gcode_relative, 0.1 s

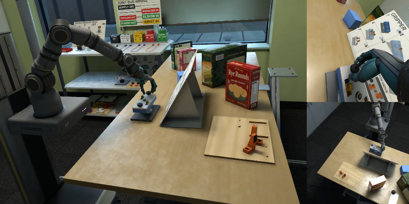R 484 266 97, -1 -3 -100, 78 62 -3, 31, tips 13 17 104, 19 61 105, 5 61 105. Base. Camera 891 -880 586, -29 86 -41, 96 28 -9

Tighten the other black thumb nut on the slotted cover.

G91 G1 X-0.4 Y-0.6 Z-0.6 A-0.1 B0.1 C10.8 S31.4
